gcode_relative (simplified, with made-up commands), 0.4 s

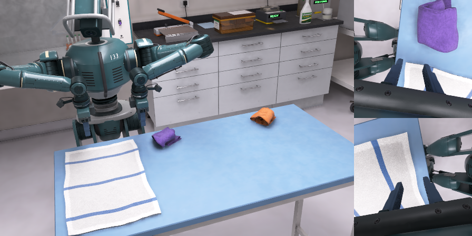R 291 -110 947, -13 1 -99, -99 3 13, 44. L 299 123 948, -13 0 -99, 99 -3 -13, 44. Base. Camera 1669 -108 1648, -86 24 -45, 30 95 -5

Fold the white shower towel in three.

M100 (base) -1.2 -45.0 0.0
